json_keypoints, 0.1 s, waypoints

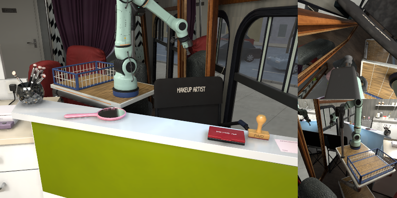R 545 245 1225, 19 39 -90, 19 -92 -35, 40. Camera 1208 -1145 1439, -54 77 -33, 81 58 2
{"arm": {"points": [522.3, 198.8, 1333.4, 539.4, 272.9, 1235.8, 550.9, 217.9, 1214.6]}}

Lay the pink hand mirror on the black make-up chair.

{"arm": {"points": [570.3, 128.2, 1317.2, 594.3, 191.0, 1213.3, 609.4, 134.5, 1200.0]}}
